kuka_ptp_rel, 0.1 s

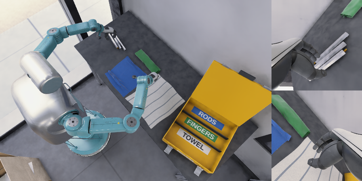R joints 86 41 -82 82 57 -57 40, 651 -224 100, 1 0 -100, 99 14 1, 30, tips 15 24 125, 21 69 125, 4 69 125. L joints 78 44 -71 69 64 -51 16, 668 317 69, 0 1 -100, -98 18 0, 40, tips 15 -19 125, 21 -74 125, 4 -74 125. Torso joints 264. Base. Camera 230 -642 1339, 21 33 -92, 77 -63 -4

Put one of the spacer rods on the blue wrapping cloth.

R: PTP_REL {A1 0.18, A2 0.34, A3 -0.20, A4 0.12, A5 0.28, A6 0.16, A7 -0.17}
R: GRIP(30.4)
L: PTP_REL {A1 -0.13, A2 0.11, A3 0.01, A4 0.08, A5 -0.01, A6 0.11, A7 -0.02}
L: GRIP(39.3)
